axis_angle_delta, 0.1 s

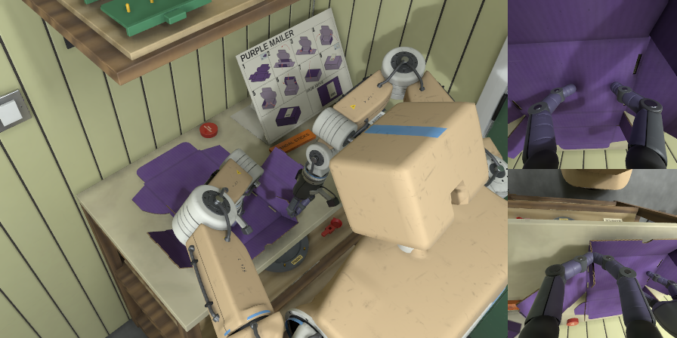R 360 -128 67, 15 15 -98, -3 99 15, 0, tips 0 -4 144, 0 4 145. L 473 32 19, 21 1 -98, -1 100 1, 53, tips 0 36 146, 0 -33 146. Base. Camera -123 451 1053, 50 -45 -74, -67 -75 0

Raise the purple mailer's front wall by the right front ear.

right position: 2.1 0.2 1.1; rotation: -0.02 0.95 -0.32 1.6; gripper: 0.0; thumb: 0.0 2.9 -2.1; index: 0.0 -4.0 -3.3
left position: -0.2 0.2 -0.9; rotation: 0.96 0.26 -0.08 1.6; gripper: 6.1; thumb: 0.0 0.0 0.0; index: 0.0 -0.8 0.4
